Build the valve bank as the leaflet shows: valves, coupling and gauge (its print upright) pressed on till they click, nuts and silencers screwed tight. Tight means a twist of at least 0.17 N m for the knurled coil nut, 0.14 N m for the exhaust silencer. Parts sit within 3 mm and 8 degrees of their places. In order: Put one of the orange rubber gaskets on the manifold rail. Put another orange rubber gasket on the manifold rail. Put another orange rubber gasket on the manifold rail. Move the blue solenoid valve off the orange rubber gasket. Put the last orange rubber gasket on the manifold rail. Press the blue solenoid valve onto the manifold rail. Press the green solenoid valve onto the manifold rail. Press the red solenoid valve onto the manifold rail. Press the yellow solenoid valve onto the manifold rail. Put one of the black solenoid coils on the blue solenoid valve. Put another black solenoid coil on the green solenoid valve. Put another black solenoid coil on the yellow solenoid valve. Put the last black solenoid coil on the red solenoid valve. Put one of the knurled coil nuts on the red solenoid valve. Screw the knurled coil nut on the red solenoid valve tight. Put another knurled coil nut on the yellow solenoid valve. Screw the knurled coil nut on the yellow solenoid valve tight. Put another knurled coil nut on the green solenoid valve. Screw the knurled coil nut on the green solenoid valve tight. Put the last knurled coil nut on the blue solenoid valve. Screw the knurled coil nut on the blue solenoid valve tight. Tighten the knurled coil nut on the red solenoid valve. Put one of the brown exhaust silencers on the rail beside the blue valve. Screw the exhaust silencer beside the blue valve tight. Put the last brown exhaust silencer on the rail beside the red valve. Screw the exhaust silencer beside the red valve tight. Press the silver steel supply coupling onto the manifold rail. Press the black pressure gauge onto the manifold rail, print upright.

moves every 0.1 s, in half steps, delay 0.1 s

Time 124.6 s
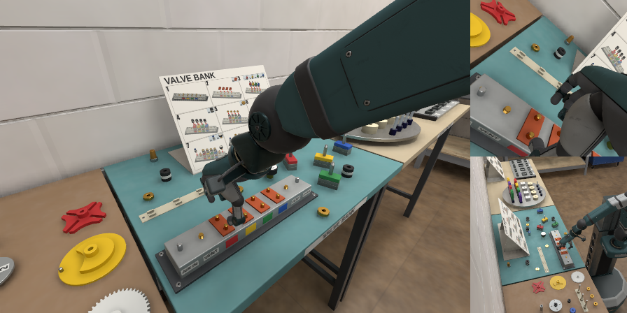C528 R488568328496600497445500584036t515512613i515582613m506544573e557476244

hold
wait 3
Rt501498502i500503504m500500504
Rt503491508i501511509m499501520
Rt501484511i504518511m498528544
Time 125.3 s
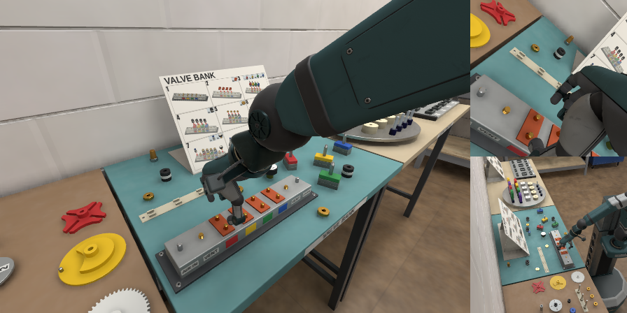C528 R488568328496600497445500584042t516508616i515587618m506543582e557476244

Rt499481507i505517506m498554544
Rt499486502i505508502m499552526
Rt500494500i503504499m500536506
Rt500497500m500517500
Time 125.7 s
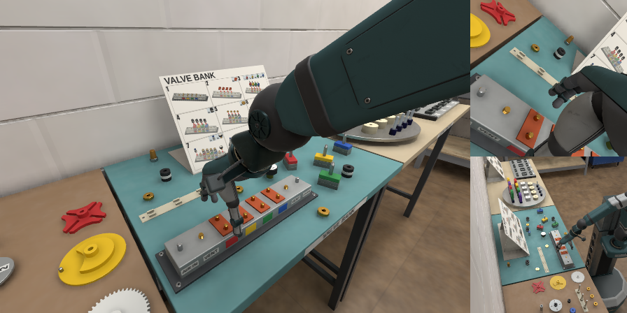C528 R488568328496600497445500584096t516489623i521605625m504598626e557476244

Rt499499500
Ri500503499
R500496500
R500476500
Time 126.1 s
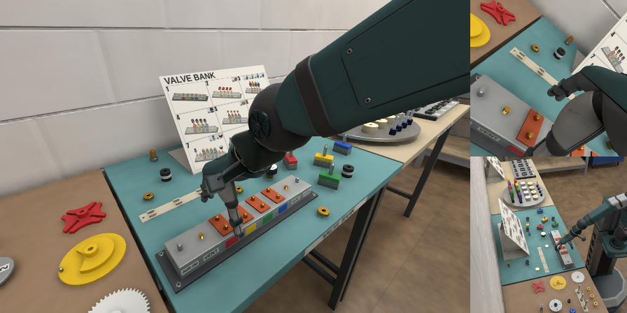C528 R488568328496600497445500584096t515488623i521603625m504606625e557476244

R500460500
R500466500
hold
hold
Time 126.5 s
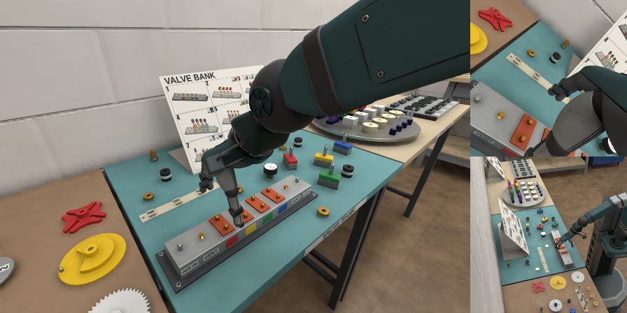C528 R488562328496600497445500584096t515488623i521604625m504606625e558475242

hold
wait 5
B497500499
B488500496
R500500500 B476500491
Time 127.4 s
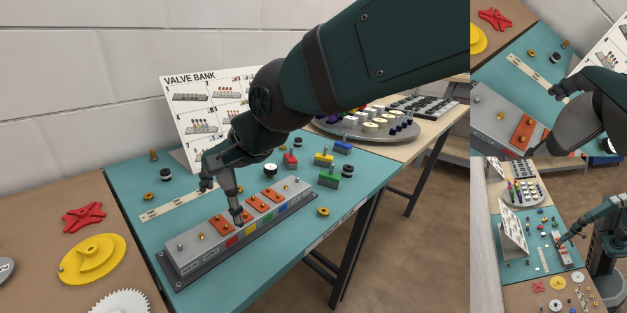C528 R488562328496600497445500584096t515488623i521604625m504606625e558475242

B462501485
B451501480
B442501478
R502500502 B436501477
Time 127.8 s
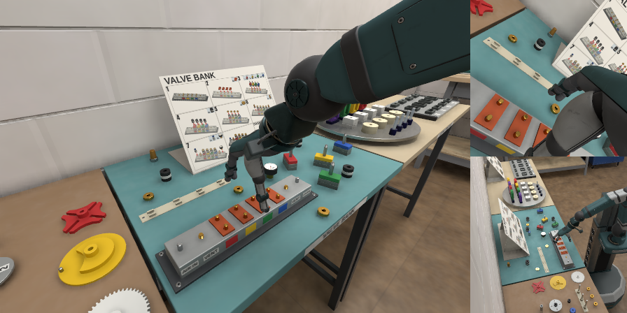C528 R507562341496600498449500586096t515488623i521604625m504606625e575475254

B433502474
B433502473
B436501476
B441501479
